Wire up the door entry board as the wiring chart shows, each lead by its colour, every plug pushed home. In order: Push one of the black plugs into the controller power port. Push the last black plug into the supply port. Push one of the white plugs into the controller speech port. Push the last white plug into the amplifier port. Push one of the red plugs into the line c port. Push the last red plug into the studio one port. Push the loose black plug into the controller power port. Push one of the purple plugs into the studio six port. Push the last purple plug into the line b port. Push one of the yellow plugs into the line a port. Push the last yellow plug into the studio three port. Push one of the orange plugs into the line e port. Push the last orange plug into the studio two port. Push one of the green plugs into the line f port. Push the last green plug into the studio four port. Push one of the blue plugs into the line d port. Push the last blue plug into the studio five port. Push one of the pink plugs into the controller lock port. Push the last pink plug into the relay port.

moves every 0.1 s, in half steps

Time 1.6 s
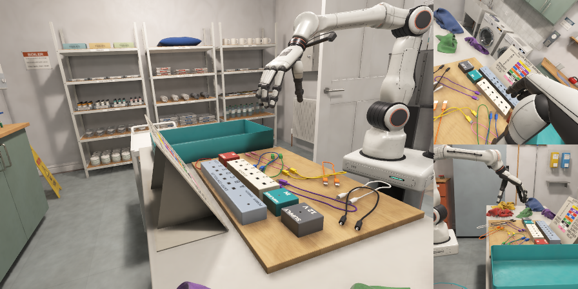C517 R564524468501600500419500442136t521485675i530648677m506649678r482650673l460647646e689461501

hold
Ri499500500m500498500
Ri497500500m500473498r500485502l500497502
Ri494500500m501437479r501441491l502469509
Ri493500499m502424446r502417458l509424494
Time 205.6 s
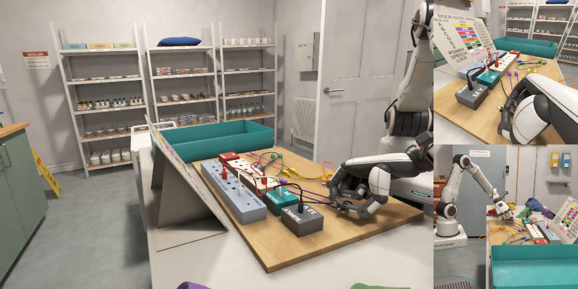C517 R578585382453586480456497590000t525556654i526581656m509561593r486558583l470558575e662468439

R499482502t501509496i502491496m500501496r500501497l500501497
Rr500502498
Rm500502499
hold
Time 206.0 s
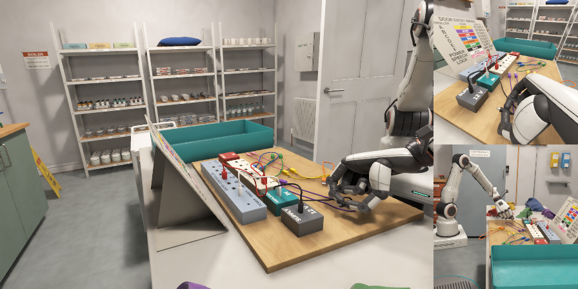C517 R577583382453586480456497590000t525555654i526581656m509563589r486560580l469559572e662467440

Rr499502499
R499494502
R496482501504498501500
R487470500509494499500
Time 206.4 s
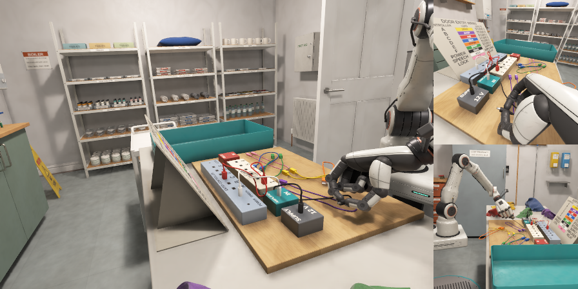C517 R577580382453586481455495589000t525555654i526581656m509564589r485561579l469559572e662467440

R479462502516488496500
R468456503523482494500t501510495
R458456502531476493500t501513494i502488494
R449456501538474493500t501515492i502486492
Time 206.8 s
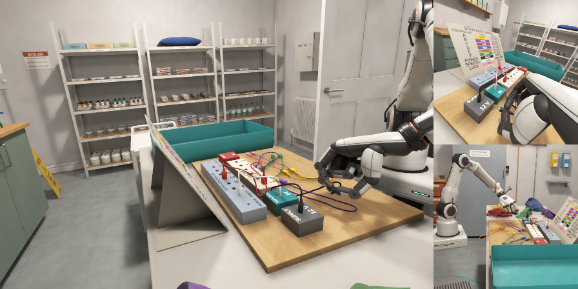C517 R571572382459591490443483581000t525556654i526581656m509564589r485561579l469559572e661467442

R445458502540472491500t502517491i503484491
R444462504541470490500t503519490i504482490
R444464504543470490500t503521488i504480488
R445468502543470490500
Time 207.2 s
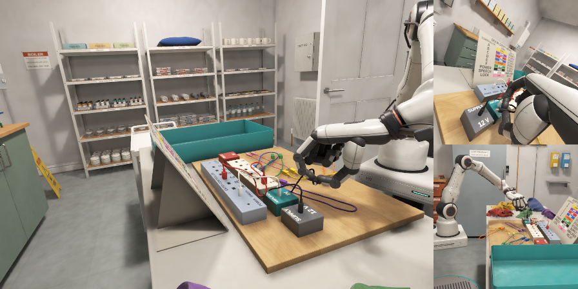C517 R557563384468594515423465553000t522556654i530580656m509564589r485561579l469559572e657469439

R445474502543472490500i496482489
R445478502541472490500
R444482504543472488500
R444486504543472488500
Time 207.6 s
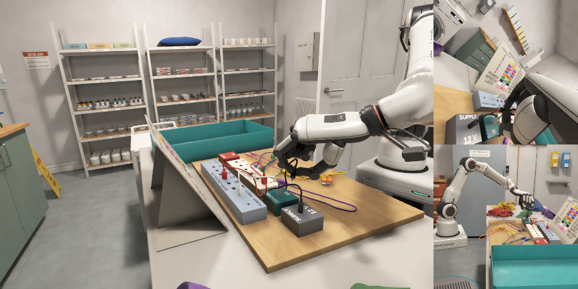C517 R545559386472587540411461522000t523556654i526581656m509564589r485561579l469559572e651473434

R447492503541472488500
R447496503543472488500
R449500503543472488500
R446504504544472486500
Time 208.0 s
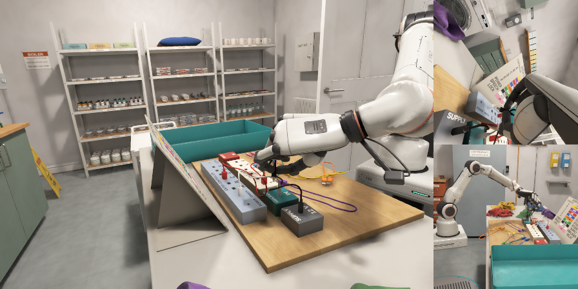C517 R533557387471572563405470491000t523556654i526581657m509564589r485561579l469559572e644478429

R446508504544474486500
R451514504542476486500
R455518505540476487500
R461524505533480489500
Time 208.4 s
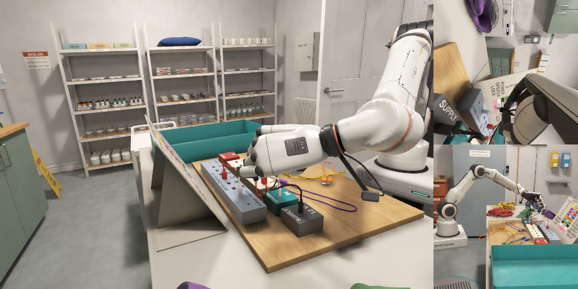C517 R521559389467553578406489468000t523556654i526581656m509564589r485561579l469559572e637485425

R470532503525484493500
R480536502516488496500
R491538501509492499500t506521488
R498534501502496499500t506520489i504481488
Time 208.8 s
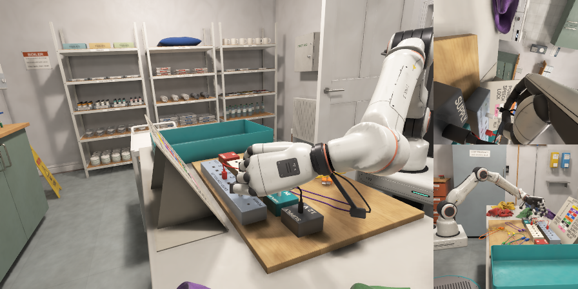C517 R517565389463545581408496461000t523556654i526581656m509564589r485561579l469559572e633489422

R499526502t505516491i503485491m500501499r500501499l500501500
R499514502t505512494i502489494m500501497r500501498l500501499
Rt504509496i501492495m500501498
Rm501500500r499500500
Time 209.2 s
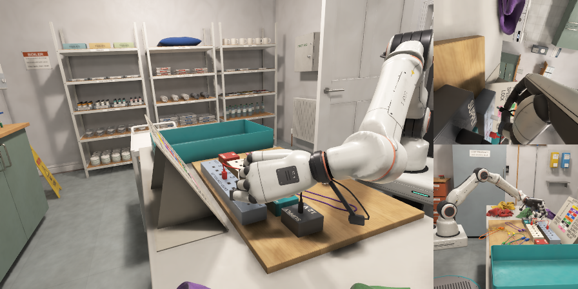C517 R517570389463545581408496460000t525556654i526581656m509565587r486562578l468560571e632491421

Rm500499502r500500501l501499501
hold
R501500502
R501504502505500497500
R501506502508500494500
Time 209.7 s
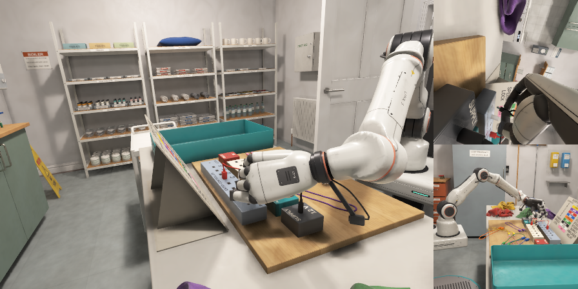C517 R517570389463544582408498460000t525556654i526581656m509564589r486562579l469559572e632491421

R501508502508500494500
R499508502506500495500
R500508500
R501508502
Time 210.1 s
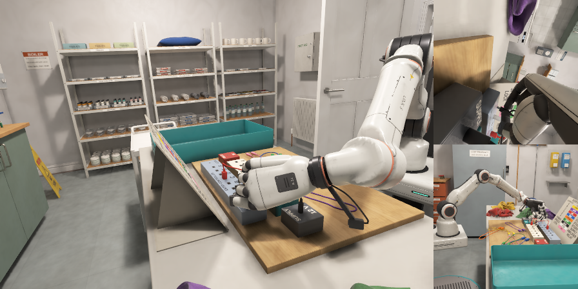C517 R517572389465542584408503460000t525556654i526581656m509564589r486562579l469559572e631493419

R501506502
R501506502
R501508502
R501510502t503511494i502489494
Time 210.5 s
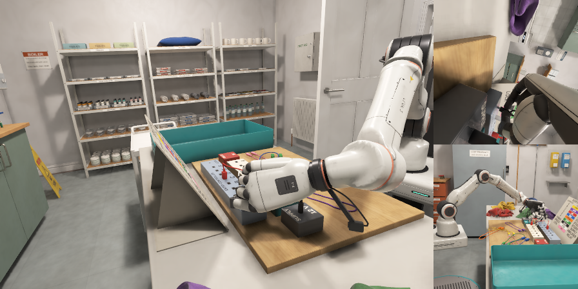C517 R517573389465542584408502460000t524556654i526581656m509564589r486562579l469559572e631494419

Rt504514493i503487493
R501506502500500500500t504516492i503485492
Rt505518490i504483490
Rt505520489i504481489
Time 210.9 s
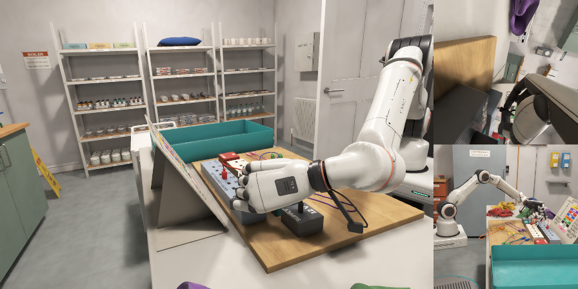C517 R517574389465542584408502460000t524556654i526581656m509564589r486562579l469559572e631494419

R504506501499500502500t505520488i502479487
R505506497498498506500
R506506495497500510500
R506508495498500512500
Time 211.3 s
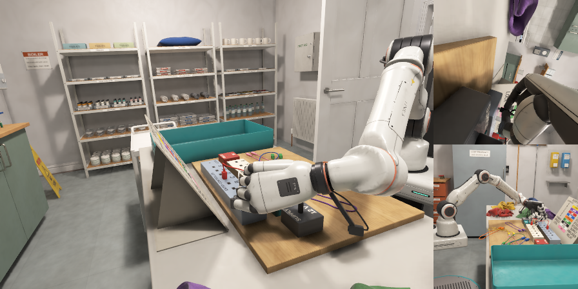C517 R517574389463541583408498460000t524557654i526581656m509564589r486562579l469559572e631494418

R504512495498500512500
R503516497
R502522499
R502526501
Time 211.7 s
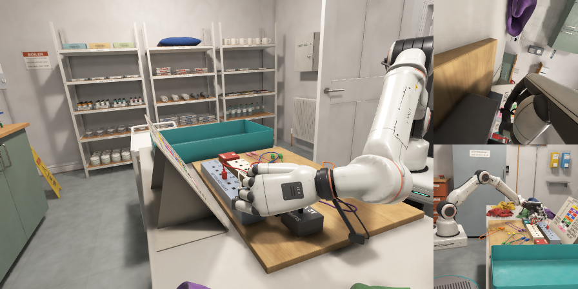C517 R518575388460539583409492460000t523556654i526581656m509564589r486562579l469559572e631495417

R501526502t504521488
R502520501
R502514501
R501502502
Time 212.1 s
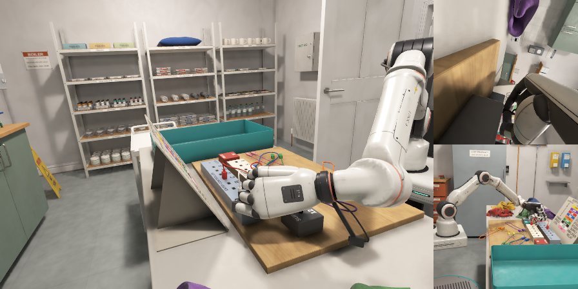C517 R518577388460539583409492460000t521557654i526582657m509564589r486562579l469559572e631496417

R501494504
R501492502
Rt506519489i504480488
Rt505515491i504484490
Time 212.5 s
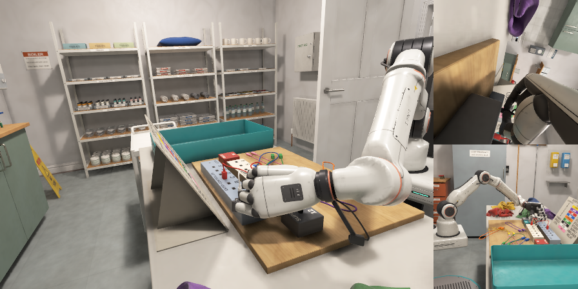C517 R518576388461540583409493460000t522556654i526582657m509564589r486562579l469559572e631495417

Rt504517490i503482489
R502498501
Rt502508496i501492496
Rt501500500i502500500
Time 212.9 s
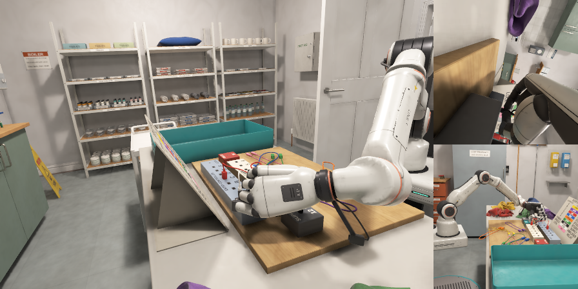C517 R518576388461539583409493460000t523556654i526581657m509564589r486562579l469559572e631495417

Rt501499500i502501500
Rt500498500i501502500
Rt500498500i501503500
Rt500496500i500504500
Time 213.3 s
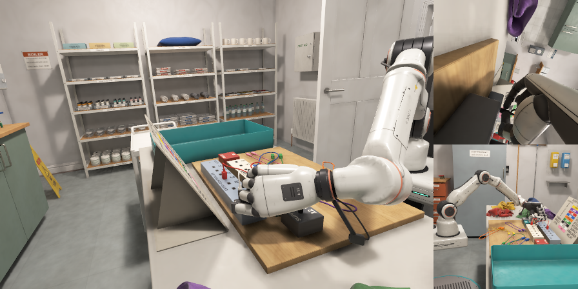C517 R518576388461539583409493460000t523554655i528584657m509564589r486562579l469559572e631495417

Rt501494500i499503500m500498507r500497506l501498505
Ri498501500m500499508r500498505l500498504
Rt501497500i498500500m500500508r500497509l501497508
Rm500500509r500499506l501499504
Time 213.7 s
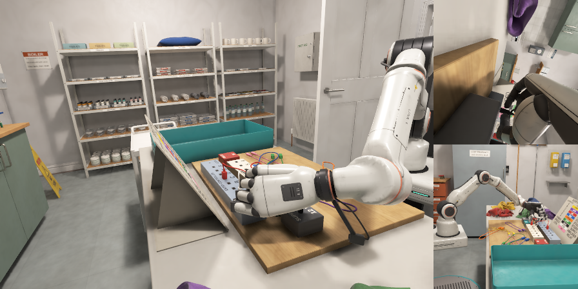C517 R518576388461540583409493460005t524548655i526586657m509563598r486558587l469556579e631495417

R504494493t500499500i499500500m500499508r500500505
R511486478r500500503l500500502
R519476464m500500502r500500503
R524472455l500500502
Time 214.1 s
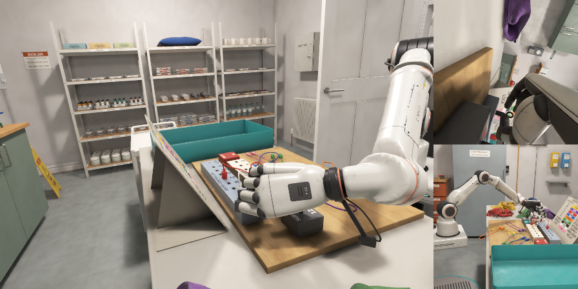C517 R520572382460540583409493460005t524547654i525586657m509562605r486558592l469556582e632495416

R521472460m500500501r500499502l501500502
R516480469l501500502
R509488486r500499501l501500502
Rl500499502
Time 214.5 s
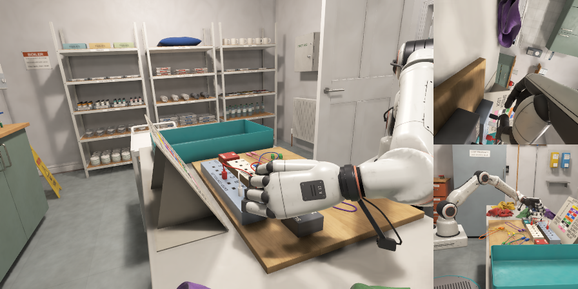C517 R523569376461540583409493460005t524547654i525586657m509561605r486557594l470556584e634497413

R502498501
hold
R501498502
R501484504
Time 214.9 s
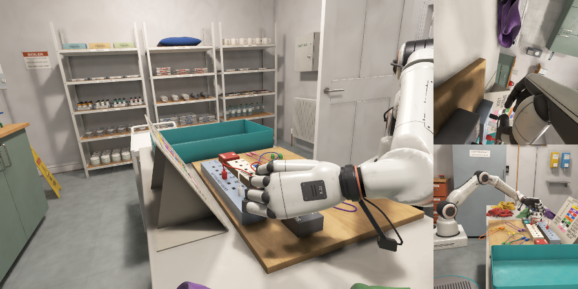C517 R523569376461539583409493460005t524547654i525586657m509561605r486557594l469555585e634497413

R499466502
R499452502
R501448502
R501452502
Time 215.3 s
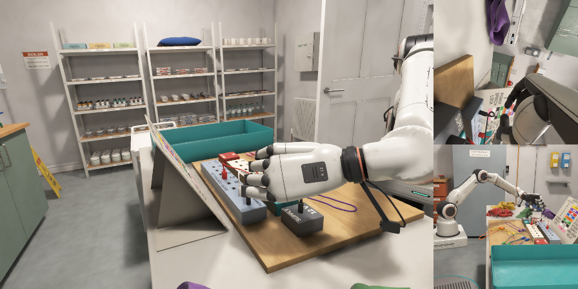C517 R523559376460540583409493460005t524547654i525586657m509561605r486557594l469555585e636493415

R501460502
R501478502
hold
hold
hold
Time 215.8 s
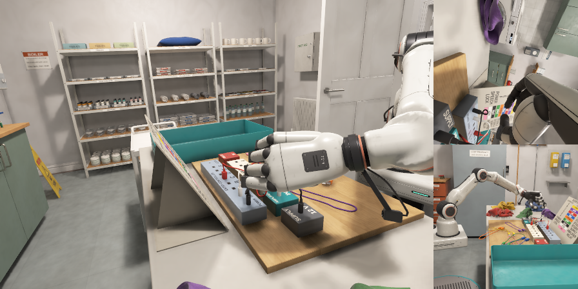C517 R523555376460540583409493460005t524547654i525586657m509561605r486557594l469555585e637492416

Rt500498503i499503504
Rt500485514i496518516
Rt500466522i496541521
Rt499450517i497547513
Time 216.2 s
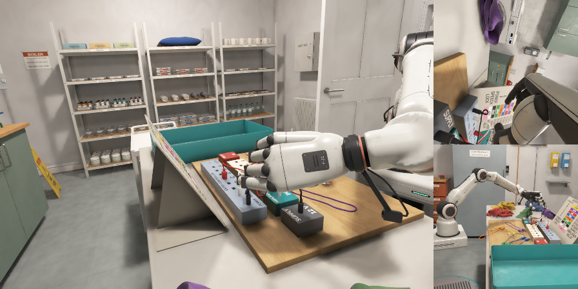C517 R523555376460539583409493460048t524521675i521620678m509562605r486557594l469555585e637492416

Rt500457506i501537502
Rt498473498i501519497
Rt498489497i501508498
hold
